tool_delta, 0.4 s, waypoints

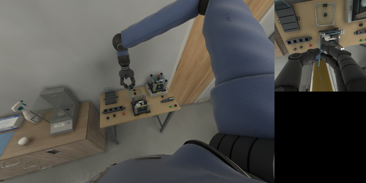R -72 555 547, 6 100 -4, 100 -6 2, 0, tips 0 -11 176, 15 9 177, -15 8 178. Base. Head -14 48. Camera 857, 0 75 67, 100 0 0

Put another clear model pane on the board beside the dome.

R479538537498498474501t500517492i500488494m500486493 B500500500 E500500
